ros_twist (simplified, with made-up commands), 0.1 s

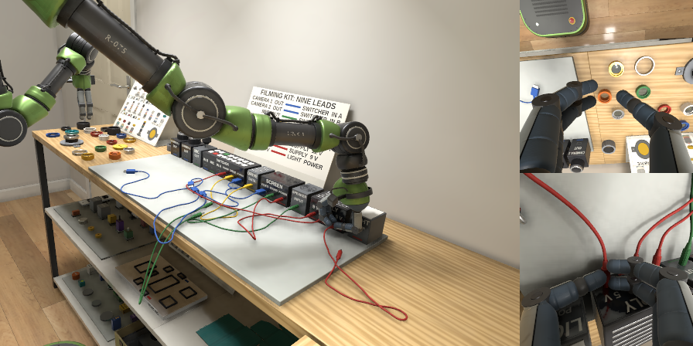R 635 -520 30, 3 34 -94, -5 94 34, 0, tips 0 -9 127, 12 9 130, -12 9 131. L 370 370 177, 0 0 -100, 18 98 1, 24, tips 0 21 146, 12 -19 147, -12 -20 147. Base. Camera -101 -966 447, 68 66 -33, 71 -70 7

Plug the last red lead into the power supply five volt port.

right_twist: {linear: {x: -0.004, y: -0.006, z: 0.009}, angular: {x: 0.00, y: 0.00, z: 0.00}}
right_gripper: {position: 0.000}
right_thumb: {thumb_x: 0.000, thumb_y: 0.000, thumb_z: 0.000}
right_index: {index_x: 0.000, index_y: 0.000, index_z: 0.000}
right_middle: {middle_x: 0.000, middle_y: 0.000, middle_z: 0.000}
left_twist: {linear: {x: 0.000, y: 0.000, z: 0.000}, angular: {x: 0.00, y: 0.00, z: 0.00}}
left_gripper: {position: 0.024}
left_thumb: {thumb_x: 0.000, thumb_y: 0.000, thumb_z: 0.000}
left_index: {index_x: 0.000, index_y: 0.000, index_z: 0.000}
left_middle: {middle_x: 0.000, middle_y: 0.000, middle_z: 0.000}
cmd_vel: {linear: {x: 0.000, y: 0.000}, angular: {z: 0.00}}
